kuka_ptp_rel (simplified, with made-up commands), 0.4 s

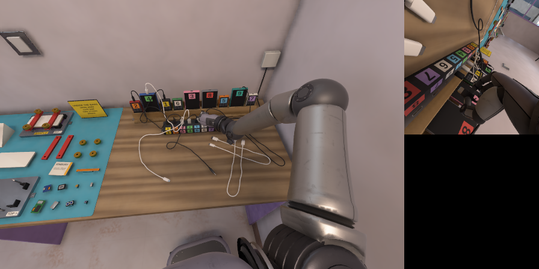R joints 114 33 16 97 -53 42 -82, 622 -170 940, 91 -18 -38, 20 98 1, 5, tips 15 26 91, 15 50 92, 6 37 53, -8 36 47. Torso joints 819. Base. Head -15 53. Camera 123 -21 1483, 58 -15 -80, -26 -97 0

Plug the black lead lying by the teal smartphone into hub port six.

PTP_REL {A1 -5.84, A2 -1.01, A3 2.12, A4 -7.36, A5 -8.88, A6 1.88, A7 8.79}
GRIP(0.0)
SET_thumb({thumb_x -0.9, thumb_y -6.9, thumb_z 5.2})
SET_index({index_x -1.6, index_y 6.0, index_z 4.9})
